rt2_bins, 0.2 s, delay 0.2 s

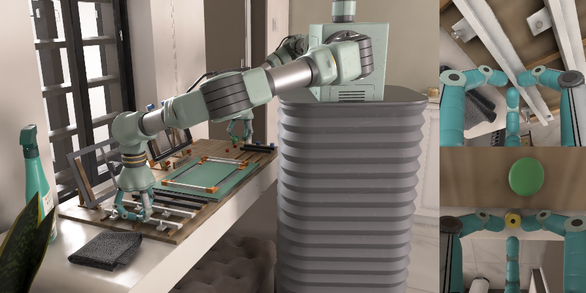R 338 -478 18, 4 12 -99, 65 -76 -7, 24, tips 0 -20 133, 18 10 133, -18 10 133. L 578 316 28, 0 0 -100, -36 -93 0, 14, tips 0 14 133, 14 -8 133, -14 -8 133. Base. Camera 277 1268 504, 9 -96 -28, -100 -8 -3

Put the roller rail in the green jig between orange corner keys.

0 128 128 128 128 128 128 212 128 128 128 128 128 128 128 128 128 128 128 128 128 128 128 244 128 131 128 130 127 128 130 129 128 128 128 128
